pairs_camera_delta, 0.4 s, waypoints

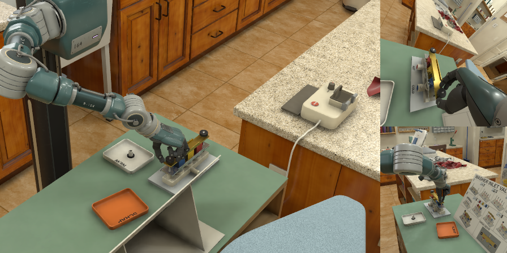R -59 89 1697, -2 79 61, 95 -17 25, 28, tips 15 25 124, 23 68 125, 6 69 126, -10 41 64, -22 40 57. Base. Camera 2045, 5 -80 -59

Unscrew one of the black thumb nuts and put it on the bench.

position x=+0 y=-1 z=+1 rotation rx=-1.1 ry=+19.1 rz=+14.2 grip=+1 thumb thumb_x=+0 thumb_y=+0 thumb_z=+0 index index_x=+0 index_y=-1 index_z=+0 middle middle_x=+0 middle_y=+0 middle_z=+0 ring ring_x=+0 ring_y=-1 ring_z=+2 little little_x=+1 little_y=+0 little_z=+2 | base forward=+0 left=+0 turn_left=+0.0
